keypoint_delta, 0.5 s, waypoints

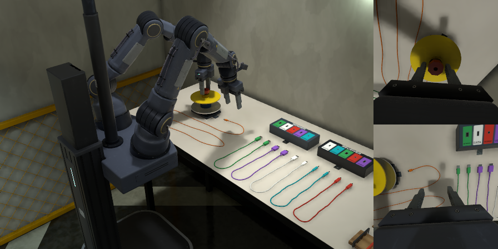R 162 814 1554, 16 98 13, 64 0 -77, 59. L 46 852 1782, 0 100 0, 52 0 85, 48. Base. Camera 1777, -3 51 86, 100 5 0

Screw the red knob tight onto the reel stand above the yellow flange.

R500500501500500499499500498 L500501500460499470538500531 B500500500
